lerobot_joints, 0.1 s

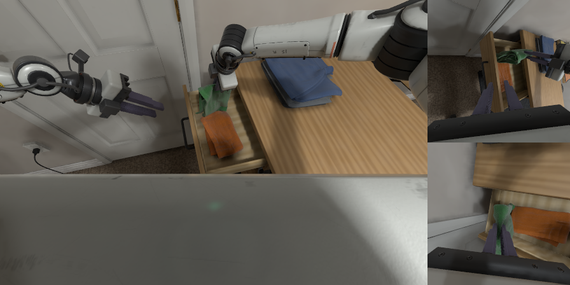R joints 90 13 -110 76 -109 54 148, 616 -13 870, 44 13 -89, -85 -25 -46, 11. L joints 96 70 -114 117 -82 35 55, 462 188 914, 31 -55 -78, 18 -77 62, 31. Torso joints 376. Base. Head 0 63. Camera 133 0 1325, 45 0 -89, 0 -100 0
{"right_j1.pos": 90.4, "right_j2.pos": 12.6, "right_j3.pos": -109.8, "right_j4.pos": 76.4, "right_j5.pos": -108.9, "right_j6.pos": 54.1, "right_j7.pos": 147.8, "right_grip.pos": 8, "left_j1.pos": 96.2, "left_j2.pos": 70.0, "left_j3.pos": -114.1, "left_j4.pos": 116.7, "left_j5.pos": -81.6, "left_j6.pos": 35.3, "left_j7.pos": 54.8, "left_grip.pos": 24, "t1.pos": 375.9, "forward.pos": 0.0, "left.pos": 0.0, "turn_left.pos": 0.0, "pan.pos": 0.0, "tilt.pos": 63.0}

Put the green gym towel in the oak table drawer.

{"right_j1.pos": 90.2, "right_j2.pos": 14.9, "right_j3.pos": -110.8, "right_j4.pos": 81.9, "right_j5.pos": -112.1, "right_j6.pos": 53.8, "right_j7.pos": 151.5, "right_grip.pos": 5, "left_j1.pos": 96.3, "left_j2.pos": 70.0, "left_j3.pos": -114.0, "left_j4.pos": 116.7, "left_j5.pos": -81.6, "left_j6.pos": 35.4, "left_j7.pos": 54.9, "left_grip.pos": 24, "t1.pos": 375.6, "forward.pos": 0.0, "left.pos": 0.0, "turn_left.pos": 0.0, "pan.pos": 0.0, "tilt.pos": 62.9}
